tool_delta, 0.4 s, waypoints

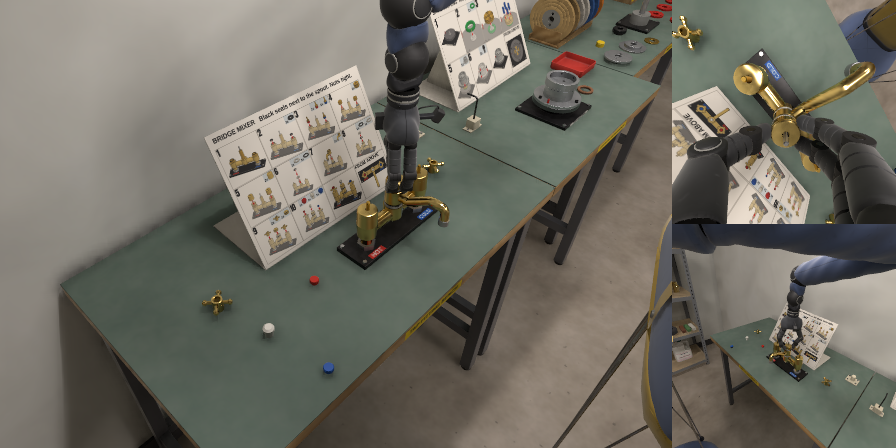R 122 692 878, -1 100 -1, 10 -1 -100, 29, tips 0 -26 176, 15 25 178, -15 25 178. Camera 844, 0 69 73, 100 0 0

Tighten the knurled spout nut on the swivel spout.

R502499499500500589485t500515495i500487496m500487496
